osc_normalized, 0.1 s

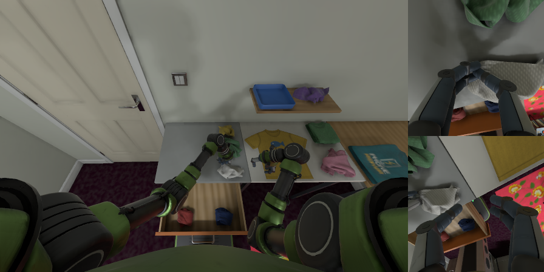R 396 -318 943, 1 0 -100, -41 -91 0, 50, tips 0 -34 145, 12 33 146, -12 33 147. L 478 -130 832, 1 0 -100, -45 -89 0, 0, tips 0 3 144, 12 0 145, -12 -1 145. Base. Head 0 55. Camera 106 -2 1668, 57 0 -82, 0 -100 0

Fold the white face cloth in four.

[0.006, 0.013, 0.002, 0.000, 0.007, 0.009, 0.21, 0.000, 0.000, 0.000, 0.000, 0.000, 0.000, 0.000, 0.000, 0.000, 0.005, 0.026, 0.083, -0.001, -0.021, 0.035, 1.00, 0.000, 0.000, 0.000, 0.000, 0.000, 0.000, 0.000, 0.000, 0.000, 0.000, 0.000, 0.000, 0.000, 0.000]
